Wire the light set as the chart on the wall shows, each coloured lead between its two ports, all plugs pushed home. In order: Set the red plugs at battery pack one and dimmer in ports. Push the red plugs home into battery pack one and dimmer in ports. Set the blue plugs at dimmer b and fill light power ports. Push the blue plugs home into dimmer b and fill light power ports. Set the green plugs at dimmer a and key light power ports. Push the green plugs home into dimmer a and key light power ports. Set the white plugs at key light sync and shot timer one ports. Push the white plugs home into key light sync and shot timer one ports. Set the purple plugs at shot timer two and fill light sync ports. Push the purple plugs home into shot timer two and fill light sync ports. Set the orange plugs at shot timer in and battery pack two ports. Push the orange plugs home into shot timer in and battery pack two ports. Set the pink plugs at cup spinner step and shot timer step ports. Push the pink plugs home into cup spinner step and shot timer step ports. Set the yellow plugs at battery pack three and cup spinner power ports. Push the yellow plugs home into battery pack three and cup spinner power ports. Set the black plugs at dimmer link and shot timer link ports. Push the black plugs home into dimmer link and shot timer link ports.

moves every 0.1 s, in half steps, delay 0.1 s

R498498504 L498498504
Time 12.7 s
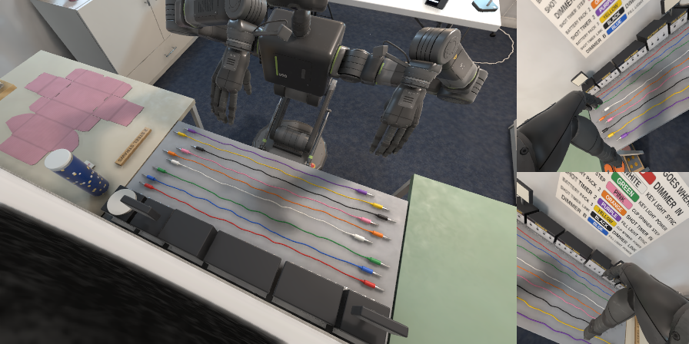C561 R483617367500600500456500410096t515488623i521606624m504606625r487607622l472604602e439596441 L579631350500600500544500590096t515512623i521394624m504394625r487393622l472396602e650628393

Lm500502500
Li498500500m500519499r500511501l500502501
Li496500500m500544485r500542494l502524507
Li495500500m501554462r502563467l506554496
Lm502539457r503549448l507560468
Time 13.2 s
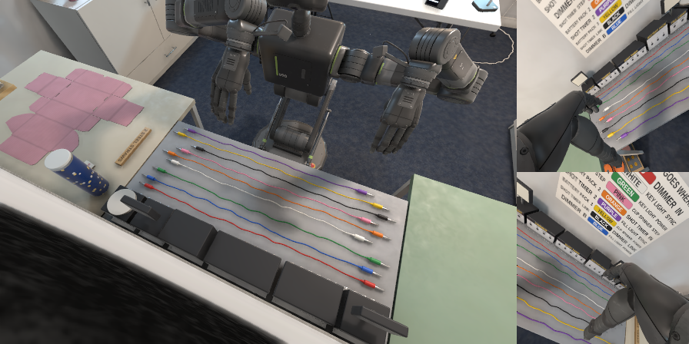C561 R483617367500600501456500410096t515488623i521606624m504606625r487607622l472604602e439596441 L579631350500600500543500590085t515512623i518395624m504430616r487425619l473413608e650628393

Li498500500m502516471r502521458l505536455
Lm501504488l501510466
Lm500501494
Lm500500495r500500498l500498495
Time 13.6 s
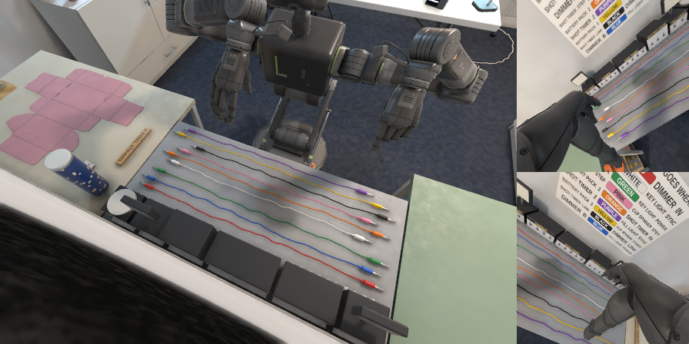C561 R483617367500600501456500410096t515488623i521606624m504606625r487607622l472604602e439596441 L579631350500600500543500590072t515512623i515395624m506456579r490461571l479462566e650628393

Rm500498500 Lr500500498l500499497
Ri498500500m500481499r500489501l500498501 Lr500500498l501500498
Ri496500500m500456485r500458494l502476507 Lr500500498
Ri495500500m502446462r502437467l506446496
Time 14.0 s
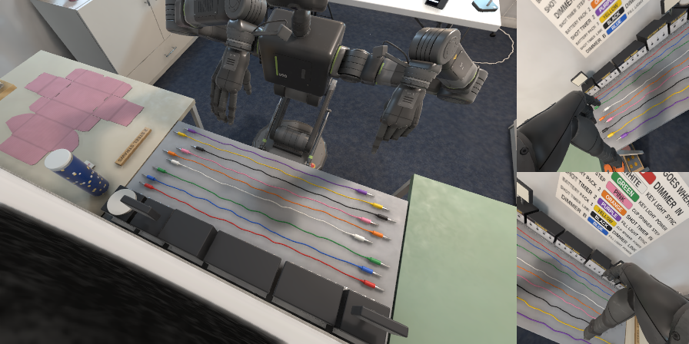C561 R483617367500600501456500410096t515488623i520606624m504593625r487598623l472602604e439596441 L579631350500600500543500590072t515512623i515394624m506456574r490461568l479461560e650628393

Rm502461457r503451448l507440468
Ri498500500m502484471r502479458l505464455 Lr500499499
Rl501490466
Rm500499494l500501485
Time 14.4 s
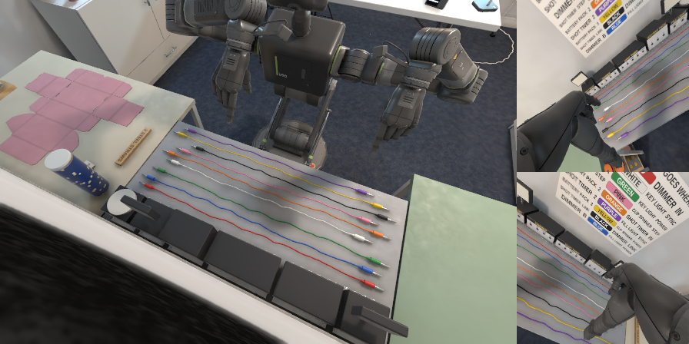C561 R483617367500600501456500410071t515488623i516605624m506544580r490539572l479538569e439596441 L579631350500600500543500590072t515512623i515394624m506456574r490460567l479461560e650628393

Rm500500495r500500498
R501498503r500500498l500501497
R504500502499500497500r500500498
R509502500498500490500r500500498
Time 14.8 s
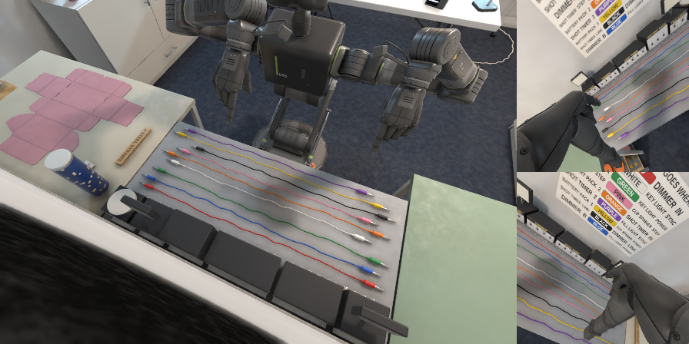C561 R483617367500600500456500410072t515488623i515606624m506544574r490539569l478539560e439596440 L579631350500600500543500590072t515512623i515394624m506456574r490460567l479461560e650628393

R517506497498498486500e497502501
R526508497497498480500r500501499l501500500e496500503 L499496502
R535508498496498473500r500501499e495502502
R540508496498500468500e494508499
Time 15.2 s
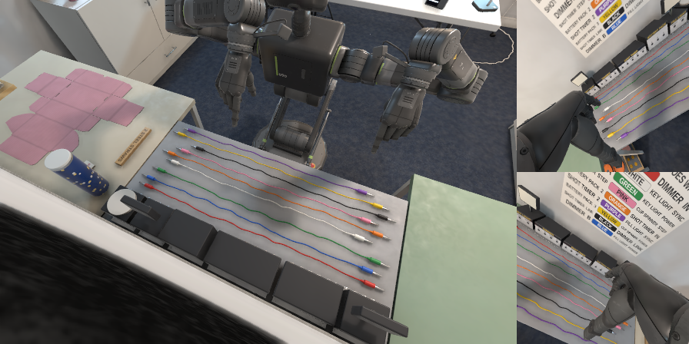C561 R489618366512599499458504409072t515488623i515606624m506544574r490540567l479539560e438596441 L579631350500600500543500590072t515512623i515394624m506456574r490460567l479461560e650628393

R547508497499500462500e493508501
R554504496499502453500e489508504
R559498499500504446500e487510504
R562492502503506441500e487510503
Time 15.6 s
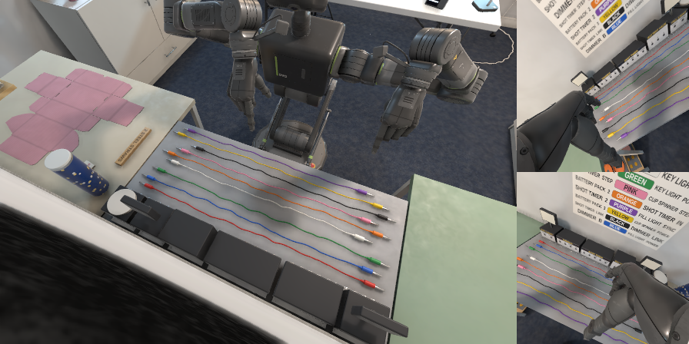C561 R501620364542591498460517410072t515488623i515606624m506544574r490540567l479539560e436598441 L579631350500600500543500590072t515512623i515394624m506456574r490460567l479461560e650628393

R563486503507508434500e483516503
R564474501509512429500e485514503
R560464501515516422500e484514505
R550454499519518418500e484514505
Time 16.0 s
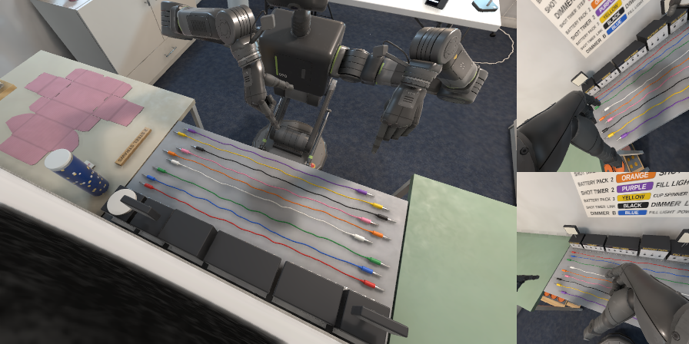C561 R517615365580559498468541415072t515488623i515606624m506544574r490540567l479539560e433601442 L579631350500600500543500590072t515512623i515394624m506456574r490460567l479461560e650628393

R538442495522520412500e481516506
R523434489528524409500e481518506
R506430483533526405500e482520504
R484430474538528403500e480520508
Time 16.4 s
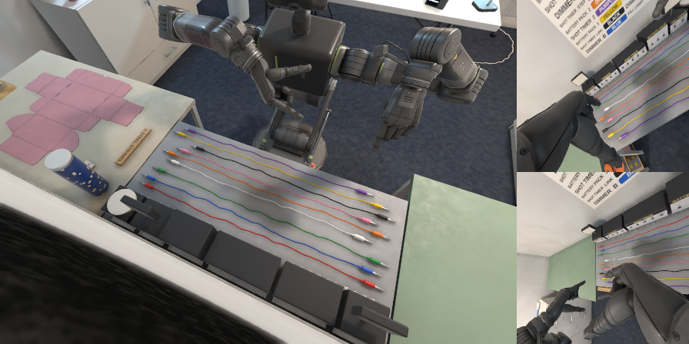C561 R525600362599499489493571430072t515488623i515606624m506544574r490540567l479539560e429604444 L579631350500600500543500590072t515512623i515394624m506456574r490460567l479461560e650628393

R462430465542530400500e480520508
R440438458544532397500e483518507
R421452453544534395500
R406470450546534396500
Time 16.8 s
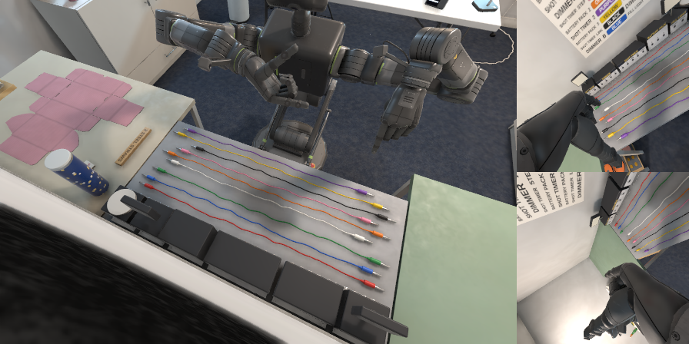C561 R515584352569441457538579452072t515488623i515606624m506544574r490540567l479539560e425608446 L579631350500600500543500590072t515512623i515394624m506456574r490460567l479461560e650628393

R397486452546532396500
R390504455544532395500
R386522464542534396500e490516502
R384542472539536396500e492512503
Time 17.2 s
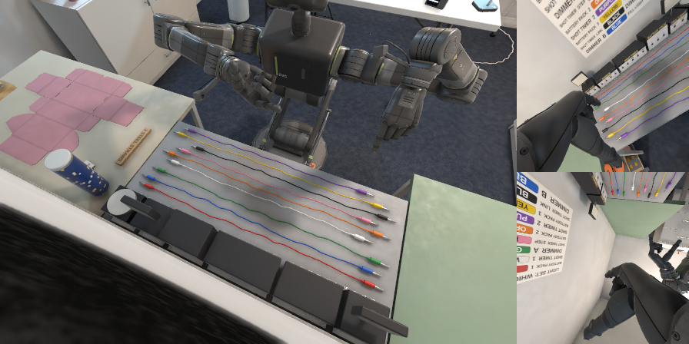C561 R489583339501435424579546461072t515488623i515606624m506544574r490540567l479539560e422611447 L579631350500600500544500590072t515512623i515394624m506456574r490460567l479461560e650628393

R387556483535538401500e494508504
R391572494531540404500e494508504
R398584507528542409500e492514503
R406592517526544414500e492514503
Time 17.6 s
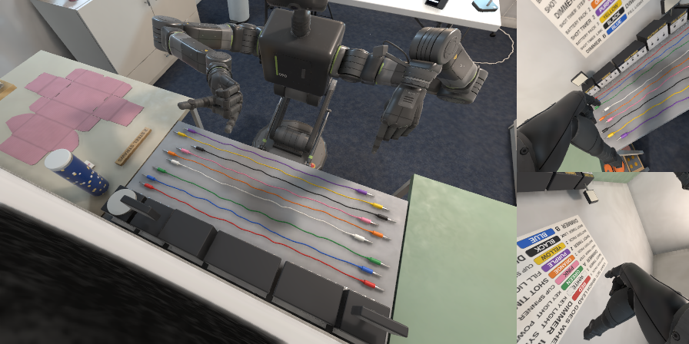C561 R463598336444478420582497443072t515488623i515606624m506544574r490540567l479539560e420614448 L579631350500600500543500590072t515512623i515394624m506456574r490460567l479461560e650628393

R414596528523546420500e495510502
R426594541519550427500e495510502
R434594550517550435500e494512499 L500498504
R443594554517550444500e497508496
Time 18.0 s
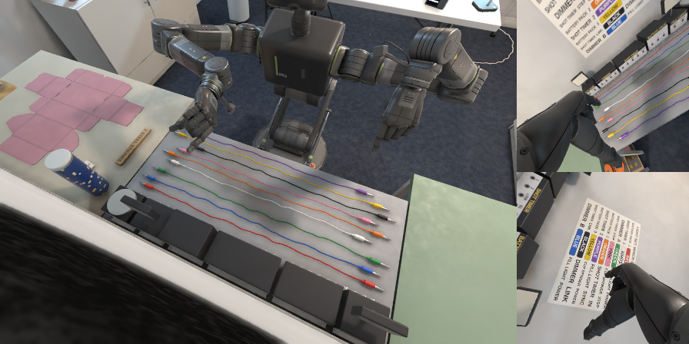C561 R445622343422531445547470417072t515488623i515606624m506544574r490540567l479539560e419617449 L579630350500600500544500590072t515512623i515394624m506456574r490460567l479461560e650628393

R450592558518552451500e499504497
R458588560518550460500e500504496
R465582561519548467500e501506494
R471574562523544473500e501506494
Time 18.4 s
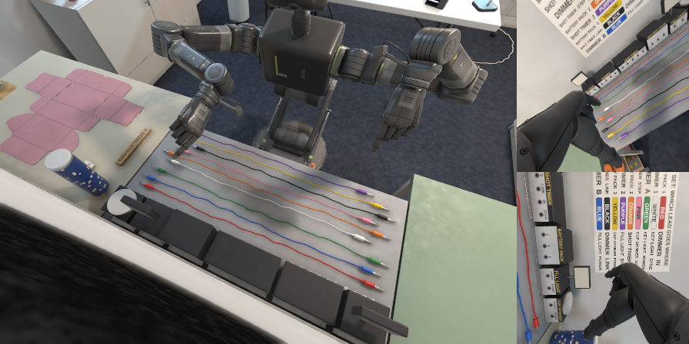C561 R434644356425563481503473404072t515488623i515606624m506544574r490540567l479539560e418618449 L579631350500600500543500590072t515512623i515394624m506456574r490460567l479461560e650628393

R476564560522540480500e504502493
R480556557522536484500e504502493
R485546551519532489500e505502491
R490534542515526492500e505502491
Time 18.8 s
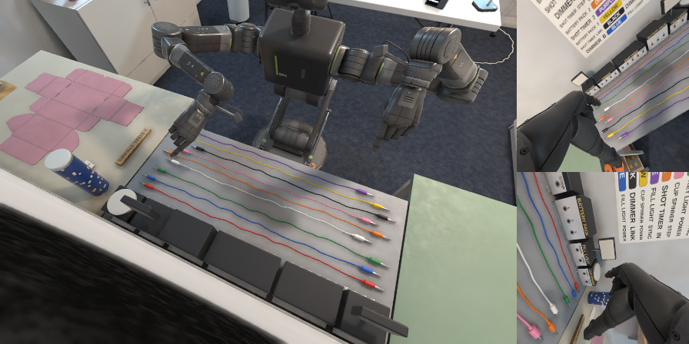C561 R430658370434574512472491404072t515488623i515606624m506544574r490540567l479539560e418619448 L579631350500600500543500590072t515512623i515394624m506456574r490460567l479461560e650628393

R493524532512518495500
R494516524509512496500
R497506514505508498500
R499500506
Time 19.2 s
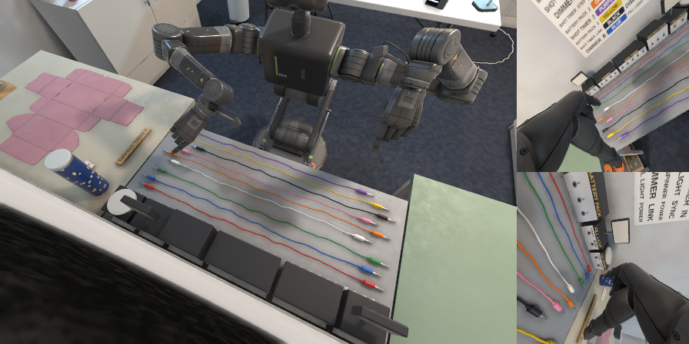C561 R429663376439574527460500408072t515488623i515606624m506544574r490540567l479539560e418620447 L579631350500600500543500590072t515512623i515394624m506456574r490460567l479461560e650628393

hold
hold
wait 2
R498496504
R497496505
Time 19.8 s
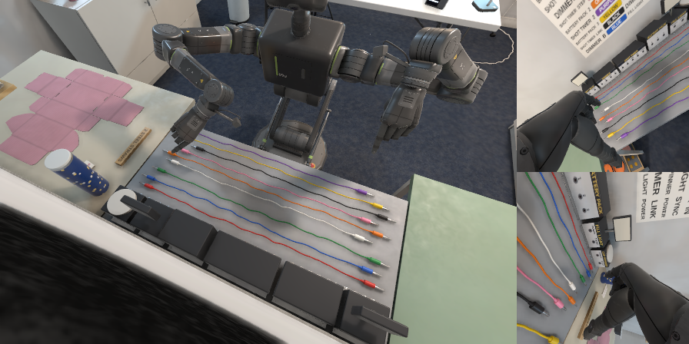C561 R429663376439574527459500409072t515488623i515606624m506544574r490540567l479539560e419620447 L579631350500600500543500590072t515512623i515394624m506456574r490460567l479461560e650628393

hold
hold
R499498502 L498500499
R494502495t500506502i500495502 L497508485497500496500t500494502i500505502
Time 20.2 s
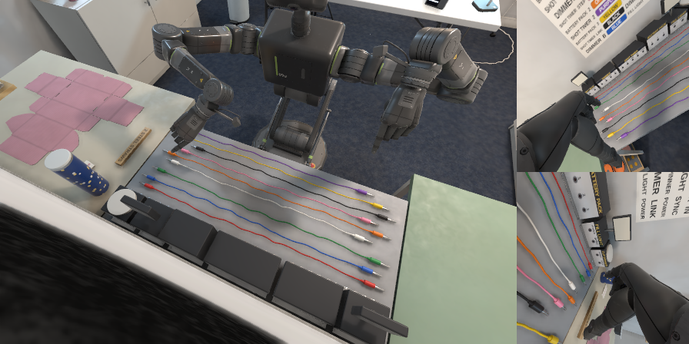C561 R428663377439574527459500409072t515488623i515606624m506544574r490540567l479539560e418620448 L579631350500600500544500590072t515512623i515394624m506456574r490460567l479461560e650628393

R488506489t500511502i500489502 L494520468496500491500t500489502i500511502
R480510483t500511501i500489501 L489534447493500487500t500489501i500511501
R475514478t500511500i500488500 L485542432490500484500t500489500i500512500
R471516474t500509499i500490499 L485546423491500482500t500491499i500510499
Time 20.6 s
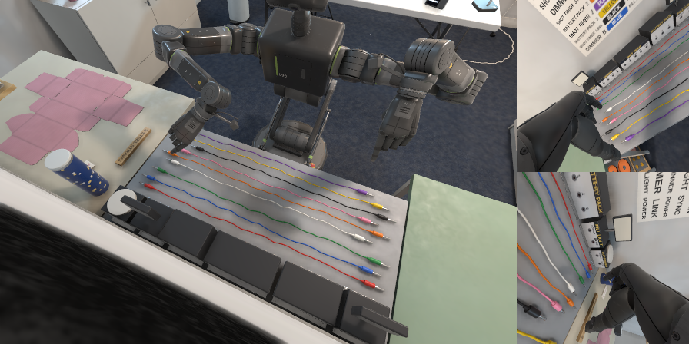C561 R425665373439574527459500409054t515499625i515593626m506544574r490540567l479539560e418621446 L578637341507600497543500590054t515501625i515407626m506456574r490460567l479461560e647628389

R467516468t500510500i500489500e505506489 L484548420489500481500t500490500i500511500
R464516466t500511500i500488500 L485550419489500481500t500489500i500512500
R464516466t500511500i500488500 L486550421489500481500t500489500i500512500
R462518465t500510500i500488500 L486550421489498481500t500490500i500512500
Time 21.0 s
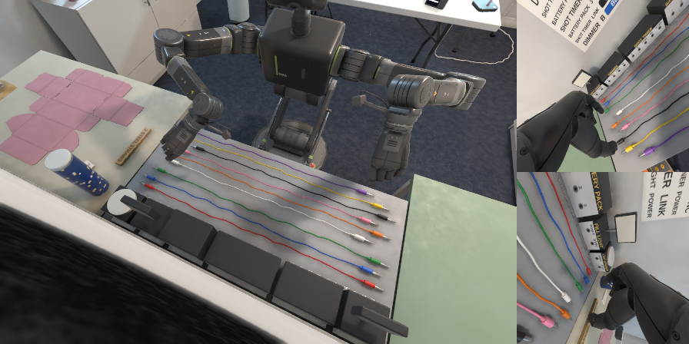C561 R418669366439574528459500409034t515512625i515578625m506544574r490540567l479539560e420624444 L575648323521597491543499590034t515488625i515422625m506456574r490460567l479461560e641626383

R461516462t500509500i500489500 L485550419488500480500t500491500i500511500e458490468
R463516463t500509500i500495500 L485550419488500480500t500491500i500505500
R464516466t500506500 L484548420488500483500t500494500
R464514466t501510498i501488497m500500499r500500498l500500499 L484548420488500483500t500490498i501512497m500500499r500500498l500500499
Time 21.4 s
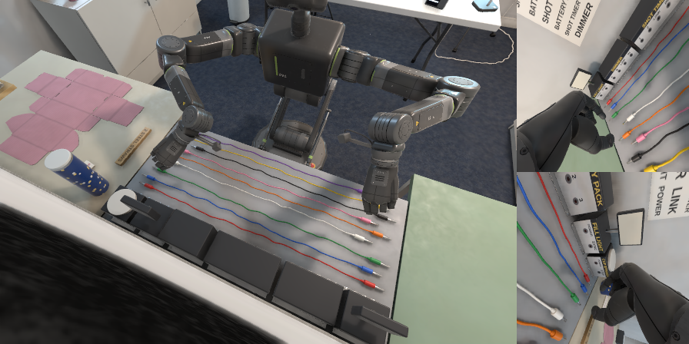C561 R410673357439574528459501409017t515524625i516568625m506544574r490540567l479539560e422628439 L573659304535592485543499590017t515476625i516432625m506456574r490460567l479461560e631625375

R465516467t500501500i500498500m501500500r500500499l500499500e515512479 L486548421489500481500t500499500i500502500m500500501r500500499l500499500
R468520470t500506499i500495499m501500500 L486550421489500481500t500494499i500505499m500500501
R471518474t501518495i502486495m500500498r500501498l500500498 L485550419488500480500t501482495i502514495m500500498r500500498l500500498
R477520479t500503500i500499500m499500500r500500501l500501500 L486550421488500483500t500498500i500501500m500500499r500500501l500501500
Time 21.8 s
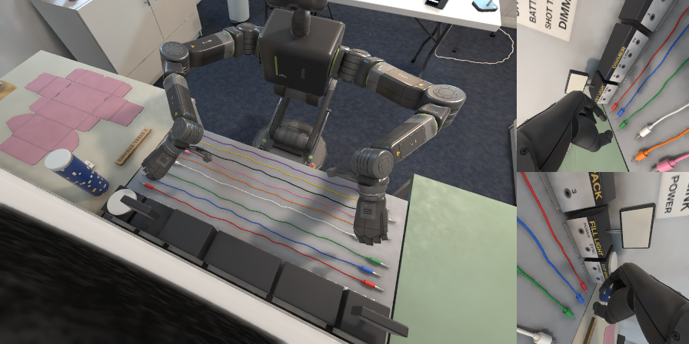C561 R403677350439574528459500409006t516531624i516561624m507544574r490540566l479539559e425631435 L571670286548585479542499591007t515469624i516439624m506457574r490460565l479460559e618627367

R480518481t499494501i498508502r500500501l500500501 L486546426488500483500t500506501i499492502m500500501r500500501l500500501e426518469
R485516486i498511503 L488538436489500486500e429520473
R487512491 L489530447490500488500t500505501m500500501e437520479
R490508493t500498501 L492522462494500490500
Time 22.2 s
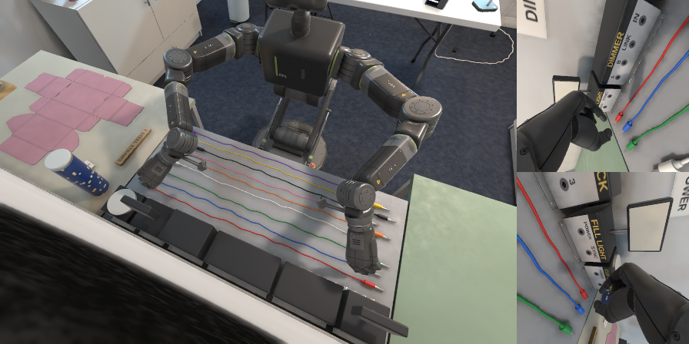C561 R399682345439574528459500409009t515530624i515564625m506544574r490540566l478539560e427634432 L569680270558577474542499591010t515470624i516436625m506456575r490460566l478461560e604631362

R494508495 L496512473496500494500
R496504498 L497504487
hold
L501496503
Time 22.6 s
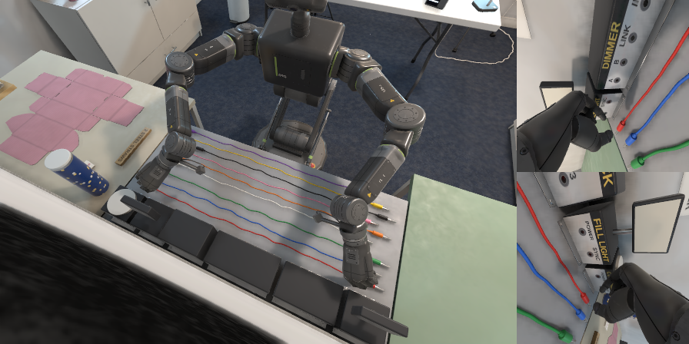C561 R398683344439574527459500409011t515528625i515564625m506544574r490540566l478539560e427635431 L568683265561574472542499591011t515472624i516435625m506456575r490460566l478461560e599633360

L501496503498500499500
hold
hold
hold
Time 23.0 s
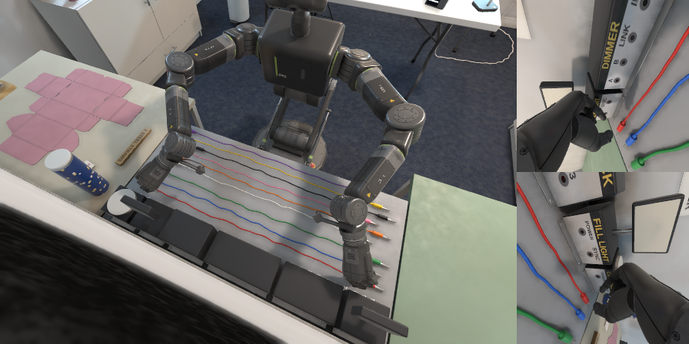C561 R398683344439574527459500409010t515528625i515564625m506544574r490540566l478539560e427635431 L568683265561574472542500591011t515472624i516435625m506456575r490460566l478461560e599633360

hold
L500494504
hold
L500494504
hold
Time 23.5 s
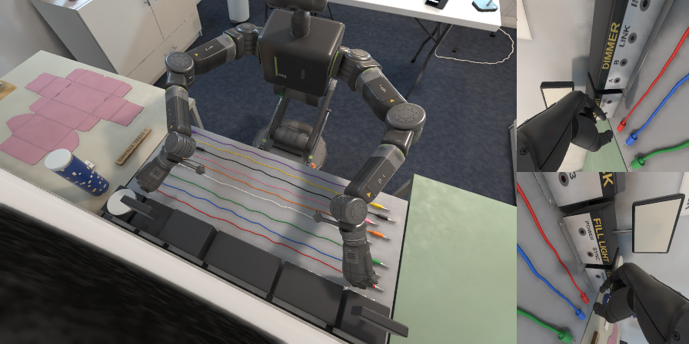C561 R398683344439574527459500409010t515528625i515564625m506544574r490540566l478539560e427635431 L568683265561574472542500591011t515472624i516435625m506456575r490460566l478461560e600633361

hold
hold
R493516505 L507514499
R483534507 L516534495500498500500
R475544510 L523544489
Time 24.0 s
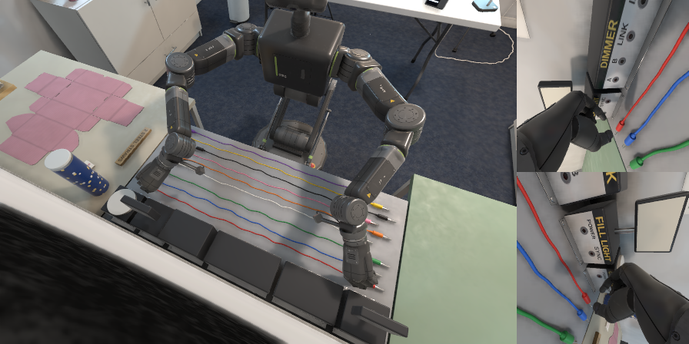C561 R396687344439574527459500409010t515528625i515564625m506544574r490540566l478539560e427637431 L570687265561574472541500591011t515472624i516435625m506456575r490460566l478461560e600635360

R474542511 L523542489500498500500
R478534513 L522532491
R483520512e500508500 L518522496
R490508506498500499500 L510508498
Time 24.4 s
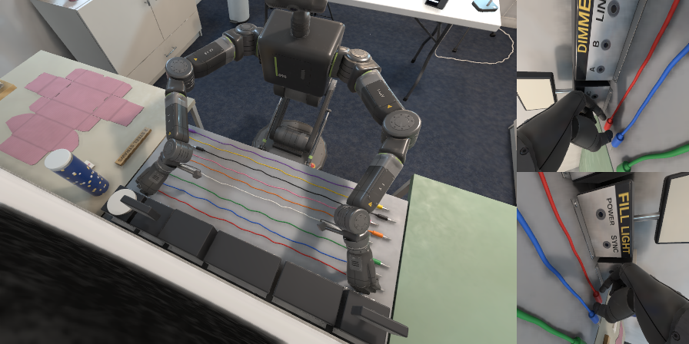C561 R391695346439574528459500409010t515528625i515564625m506544574r490540566l478539560e425641433 L575695262562574473540500591011t515472624i516435625m506456575r490460566l478461560e600639360

hold
R500500504
hold
hold
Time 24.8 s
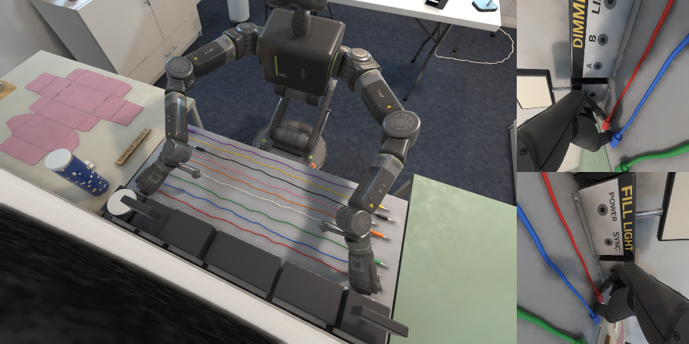C561 R391695346439575527459500409010t514529625i515564625m506544574r490540566l478539560e425641433 L575695262561574473541500591011t515472624i516435625m506456575r490460566l478461560e600640360

Rt501504500i500499501 Lt500497500i500501500
Rt500506500i500497501 Lt500495500i500503500
Rt501506500i501495500
Rt500506500i501493500 Lt500496500i500503500
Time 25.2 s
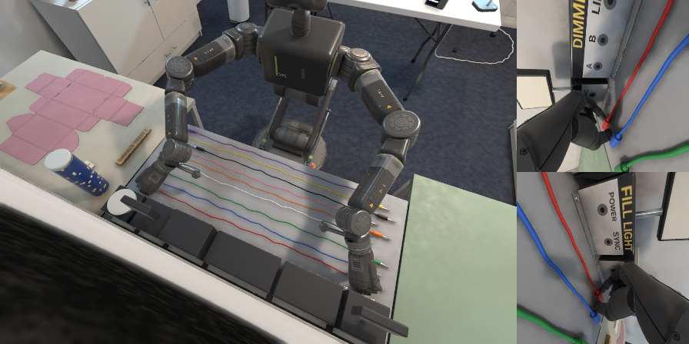C561 R391695346439575527459500409004t515534625i515563626m506544574r490540566l478539560e425641433 L575695262561574473541500591006t515468624i516437625m506456575r490460566l478461560e600640360

Rt500505500i501492500 Lt500496500i500504500
Rt500501499i500496499
Rt501507498i501492497r500500499l501500499 Lt499500500i500501500
Rt502512496i502487495m500500497r500500497l501500497 Lt500495498i501505498m500500498r500500499l500500499
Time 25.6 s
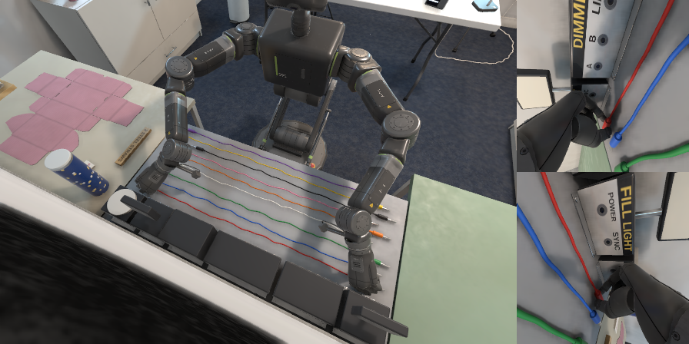C561 R391695346439575527459500409002t515535625i515560626m506544574r490540566l479539560e425641433 L575695262561574473541500591003t515466625i515439626m506456575r490460566l478461560e600640360

Rt502516494i503485494 Lt501489496i502510496m500500497r500500497l501500497
Rm500500497r500500497l501500497 Lt502486495i502512495m500500497
R504498502t502516495i503484495m500500497r500500497l501501497 L498494504m500500497r500500497l501500497
R518486496t502515495m500500497r500500497 L486484511t501488496m500500497r500500497
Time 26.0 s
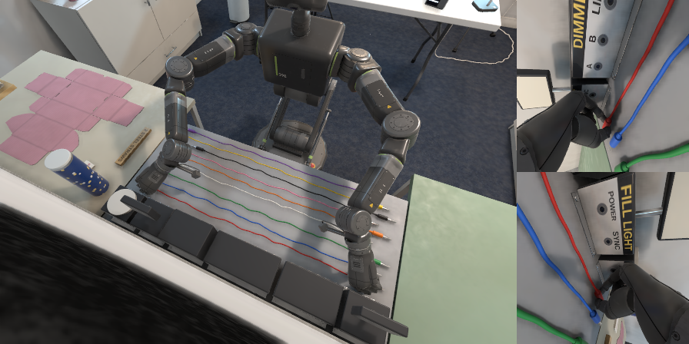C561 R391695346439574527459500409000t515537624i516560626m506544570r490540562l479539556e425641433 L575695262561574473540500591000t515464624i516441624m506456571r490460563l479461557e600639360

R535472493501498498500i502483494m500500497r500500497l500500498 L473470522500504500500m500500497r500500497l501500498
R551454506500488500500t501513496i501486495m500500497r500500497l500500498 L475452545500514500500m500500497r500500497l500500498
R564442524500478500500t501508498i501490497m500500497l500500498 L483440568500524500500
R571436536500472500500i501492497m500500497r500501498l500501499 L491432580499530502500i502511497m500500497r500499497l500500498e582460528
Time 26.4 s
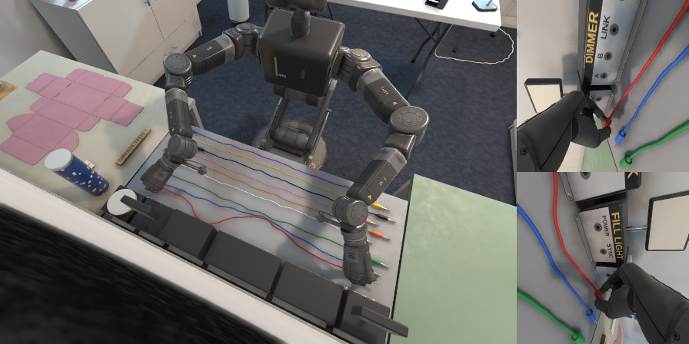C561 R399689346438574524465500406001t515536625i516559626m506544567r490540559l479540553e425638434 L570688268560574469547500588001t515464624i516441624m507456568r490460560l479460554e604636361

R574438540500470500500t502511497i502490497m500500497l500501499e472458546 L492434581500532500500
R574444535500468500500t502513496i502489496m500501498 L491444576500534500500m500500497l500499498
R573446528501466498500t502514496i502488496m500501498r499501499l500501499 L485450569502536501500
R570458517501464498500t502515495i502486495 L479462559503536499500t501488496i501512496m500499498r499499499
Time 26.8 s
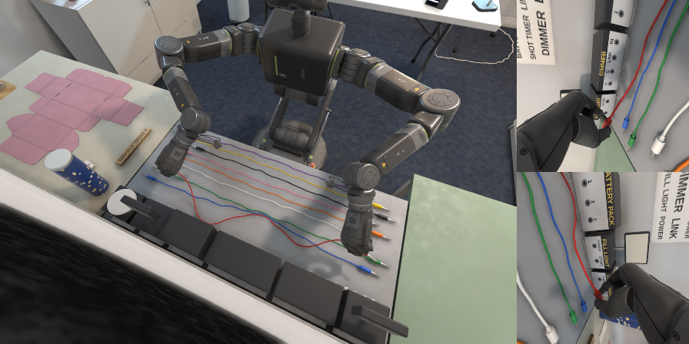C561 R415676353433574508487499401001t515536625i516559626m506545564r490541557l479541552e418629444 L568675284550574454567501574001t515464624i516441625m507456565r490459557l479460552e622629369

R563466508500464500500t502516494i503484494r500501499l500501499 L474470547501536498500
R560480497500464500500t501514495i502487495r500501499 L469480538500536500500i502512496m500499499r500499499l500499499
R556488488501464498500t501509497i501491497r500502499e501490503 L468488528502536501500
R552494482501464498500t501508498i500492498m500500501r500501500l500500501 L464494522502536501500
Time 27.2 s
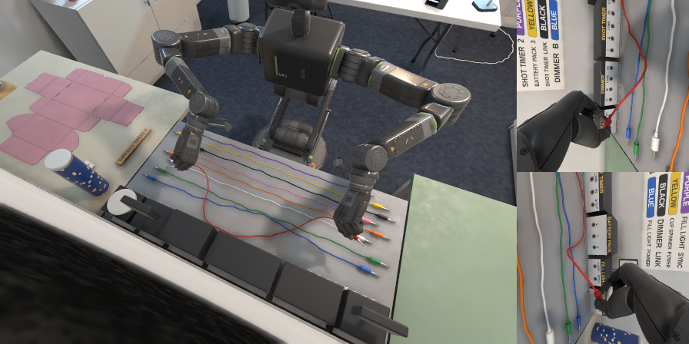C561 R430670353434574488518500402001t515536624i516559626m506545563r490542556l478542551e416625449 L560670293534574442586500551001t515464624i516441625m507455563r490458556l478459551e631629374

R551496479500464500500r500500501 L461496519500536500500t502487496r500499499
R552498477500464500500t501508498m500499502 L461498519500536500500
R550498476498464499500r500500501l501499501 L463498519500536500500
R548498477498464499500 L463498519502536501500e498494499
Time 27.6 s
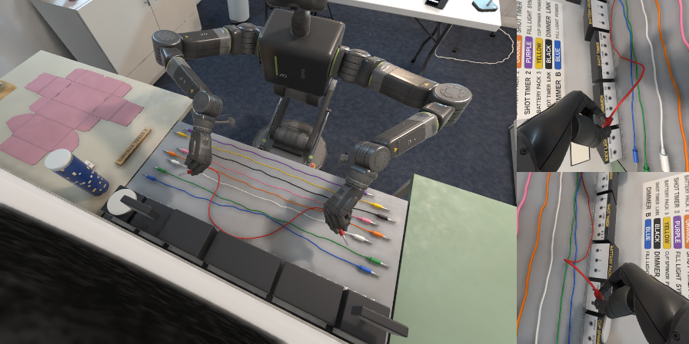C561 R442670347440574471543500410001t515536625i515560626m506544564r490542557l478541552e417626447 L551670297518574435597500526001t516464624i516441625m507455563r490457556l478459551e632629375

R548498477500464500500 L461498519502536501500
R547502474501464498500 L461500514500536500500
R547508470499464497500 L460508509500536500500
R540516464498464499500t502510497i502490497e515506474 L456516502499536502500
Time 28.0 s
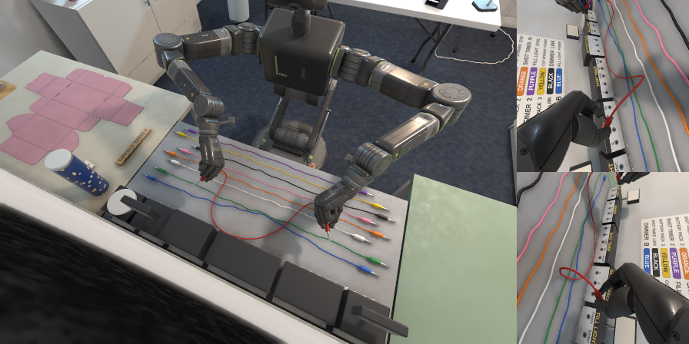C561 R453671340450575456566500425001t515536625i515560626m506544565r490543558l479541552e418627444 L542671299500575433600500499001t516464624i516441625m507455563r490457556l478459551e630629373

R537522458500464500500t502512496i502488496m500501499r500500499l500501499e518512469 L452522498499536502500
R533530452500464500500t502513495i502487495e522526462 L451532491500536500500
R532538447498466499500t501514495i502485495m500500499e526534457 L451538486500534500500
R525536450498470499500t502516494i503484494m500500499r499501499 L454536484498530499500
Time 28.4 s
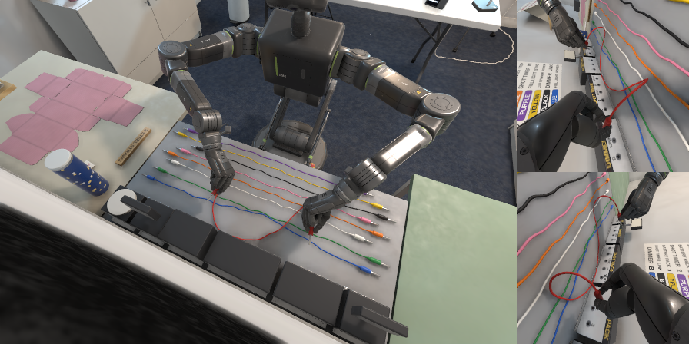C561 R461678329463575444583500445001t515536624i516559626m506545564r490542557l478542551e423631437 L531678297482575436596500473001t516464624i516441625m507455563r490457556l478459551e622635368

R518534460500476500500t502516495 L463532485498526499500
R513526471499482502500 L470524489498518499500
R508520479497486501500t502515495 L479518494500512500500t501490497i501510497
R505508491498492499500t501513496i501487496 L489506499499508502500t501494498i500506498
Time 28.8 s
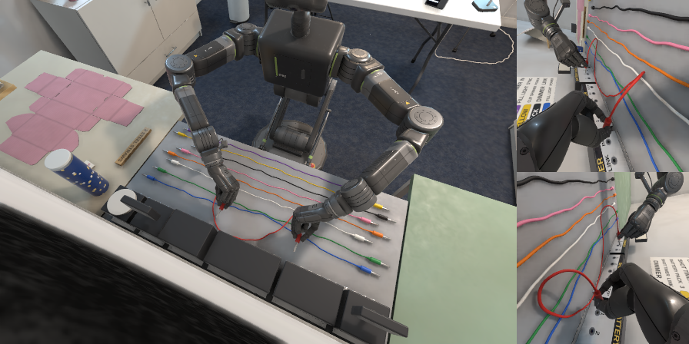C561 R465684321471574439590500457001t515536624i517559626m506545563r489543556l478542551e427639431 L524684294473575439591500460001t516464624i516440625m507455563r490457556l478459551e614641364

R501500498t501509497i500491497l500500499 L497500501t501496499i500505499r500500501
Rt501508498i500493498l501500500 Lm500501501l501500501
Rm500500501r500499501 Lm500501502r500500502
R498500504l501499501 L499498502t501494498i501506498
